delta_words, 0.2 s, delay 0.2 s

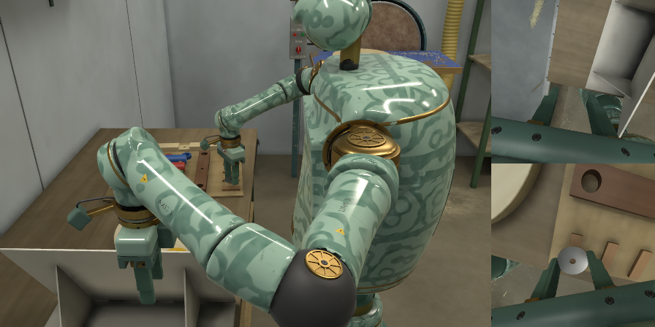R -60 716 1322, 0 100 0, -48 0 88, 42. L -153 473 537, 1 100 -1, 5 0 100, 44. Base. Camera 769, -1 45 89, 100 2 0

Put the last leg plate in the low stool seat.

R left 19 up 22 near 53 cw 3 close 10 L right 0 B500500500
